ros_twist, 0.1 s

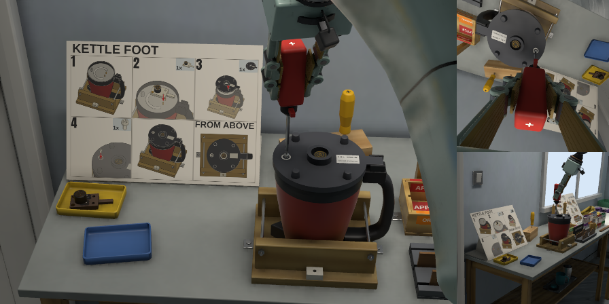R 900 290 374, 39 10 -92, -24 97 0, 41. Camera -153 308 1007, 80 7 -59, 7 -100 -1

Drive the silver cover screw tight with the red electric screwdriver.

twist: {linear: {x: 0.000, y: 0.000, z: 0.000}, angular: {x: 0.00, y: 0.00, z: 0.00}}
gripper: {position: 0.032}
